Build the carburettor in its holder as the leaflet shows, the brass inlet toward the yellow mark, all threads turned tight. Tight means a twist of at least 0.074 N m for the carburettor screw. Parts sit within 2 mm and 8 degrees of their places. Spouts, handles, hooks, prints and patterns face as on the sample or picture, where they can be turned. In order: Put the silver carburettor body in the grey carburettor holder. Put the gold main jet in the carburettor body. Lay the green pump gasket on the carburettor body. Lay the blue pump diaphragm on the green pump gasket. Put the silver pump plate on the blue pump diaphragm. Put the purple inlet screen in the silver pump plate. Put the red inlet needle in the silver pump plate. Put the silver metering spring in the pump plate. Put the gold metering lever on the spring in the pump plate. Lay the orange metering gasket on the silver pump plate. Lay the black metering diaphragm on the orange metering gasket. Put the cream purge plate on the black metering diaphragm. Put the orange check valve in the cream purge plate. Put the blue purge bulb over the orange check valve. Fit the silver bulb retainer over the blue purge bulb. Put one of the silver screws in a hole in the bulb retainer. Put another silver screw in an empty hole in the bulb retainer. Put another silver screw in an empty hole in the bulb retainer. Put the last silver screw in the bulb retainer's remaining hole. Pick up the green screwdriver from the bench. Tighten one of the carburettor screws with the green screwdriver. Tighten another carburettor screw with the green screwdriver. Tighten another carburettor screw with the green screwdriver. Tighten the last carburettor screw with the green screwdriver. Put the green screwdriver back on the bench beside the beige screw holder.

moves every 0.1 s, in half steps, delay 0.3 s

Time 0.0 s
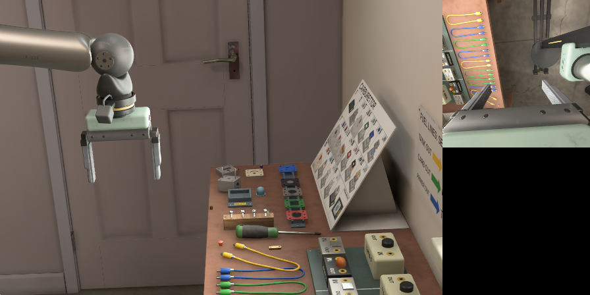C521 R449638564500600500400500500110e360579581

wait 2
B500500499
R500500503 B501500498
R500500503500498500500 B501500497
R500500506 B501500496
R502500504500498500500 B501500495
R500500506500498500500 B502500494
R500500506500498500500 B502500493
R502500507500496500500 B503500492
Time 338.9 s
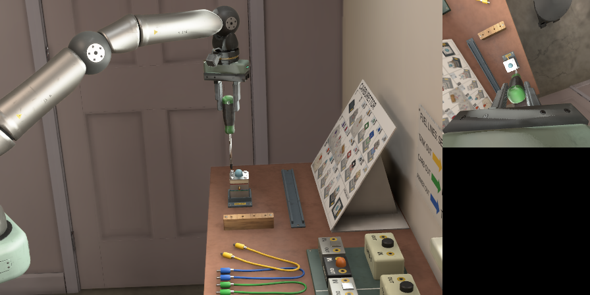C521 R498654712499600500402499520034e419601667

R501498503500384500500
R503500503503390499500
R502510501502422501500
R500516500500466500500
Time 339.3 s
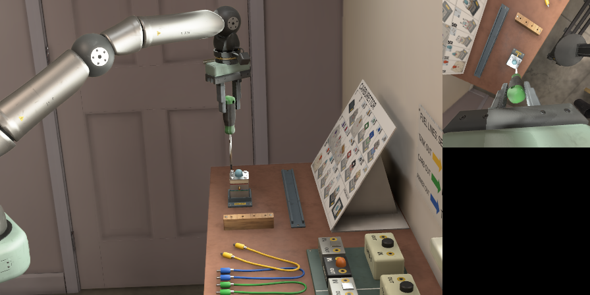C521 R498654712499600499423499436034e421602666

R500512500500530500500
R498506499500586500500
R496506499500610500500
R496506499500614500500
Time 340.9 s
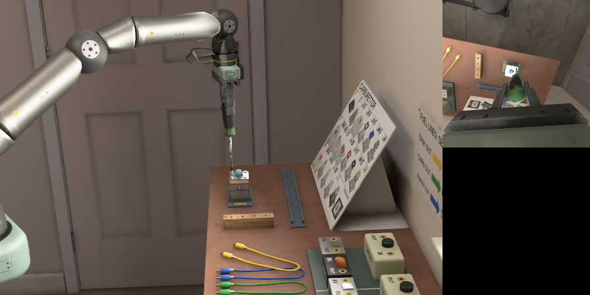C521 R497656712500600500484499599034e417601671

R503506503500614500500
R503506503500614500500
R503506503500614500500
R504506501500616500500
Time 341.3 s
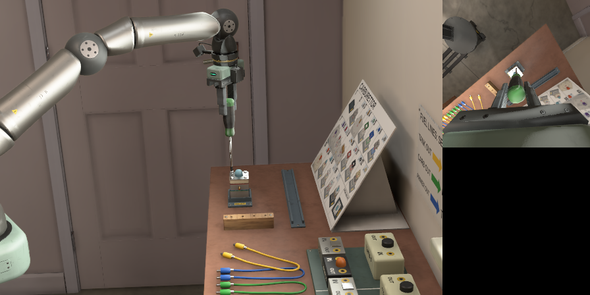C521 R497656713500600501564500577034e416603673

R504506501500616500500
R504506501498606499500e499516515
R502506501498566499500
hold
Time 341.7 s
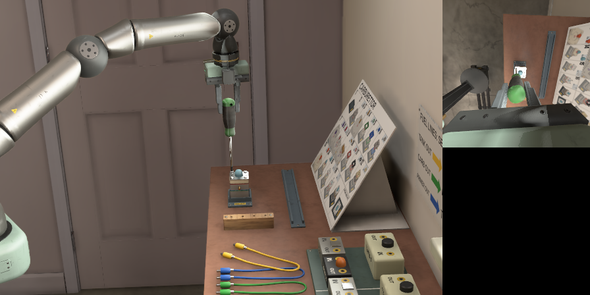C521 R498656713500600501600500500034e416605674

R500506500500506500500
hold
hold
R500492500500484500500
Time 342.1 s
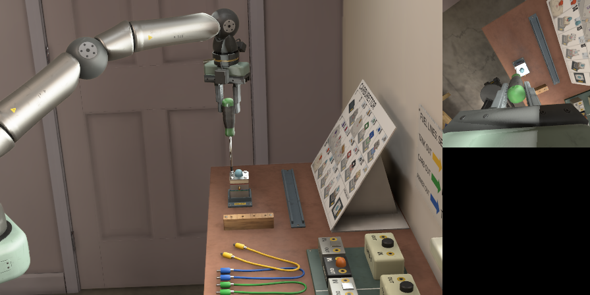C521 R498656713501600500593500462034e416606676

R500482500500460500500
R498484499500428500500
R496498499500400500500
R497502501500386500500
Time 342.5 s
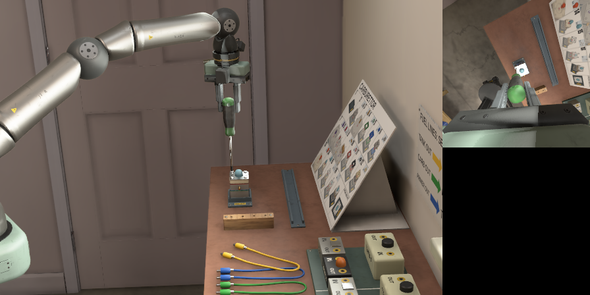C521 R498655713500600500596500471034e416606676

R496500499500384500500
R497498497500384500500
R497498497500384500500
R499498497500384500500
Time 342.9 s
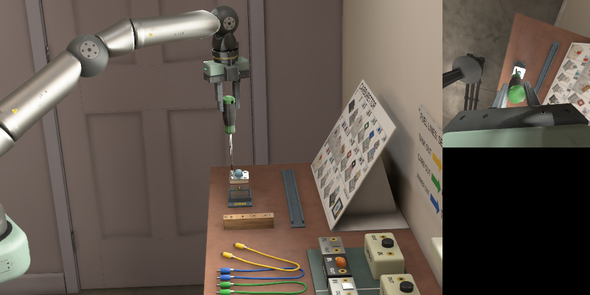C521 R498654713500600501589499546034e416604674

R499500497500384500500e501496496
R499500497500384500500
R499500497500384500500
R502498494500384500500
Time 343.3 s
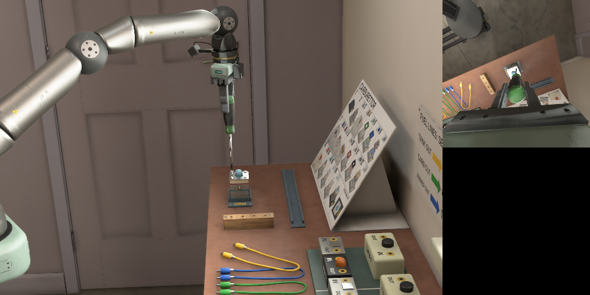C521 R497654713500600501531499595034e417602671

R503498497500384500500
R503498499500384500500
R503498499500384500500
R503498499501384498500
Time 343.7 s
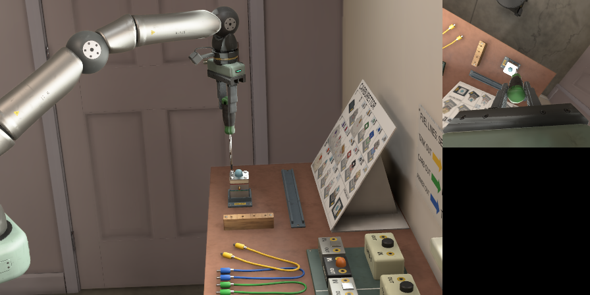C521 R497654712499600500436499577034e417601670

R503500499501384498500
R502498501500384500500
R504498501500384500500
R503500503500384500500
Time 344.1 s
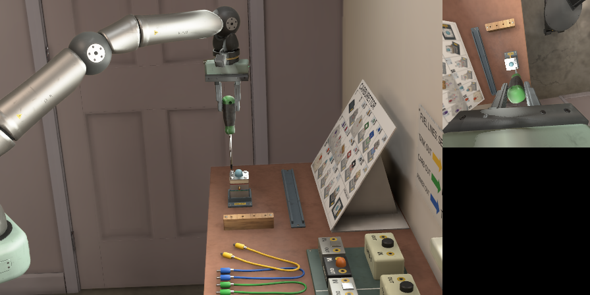C521 R498654712500600500400500498034e419601667

R501500503500390500500
R502510501500422500500
R502518501500466500500
R500512500500530500500e491498507
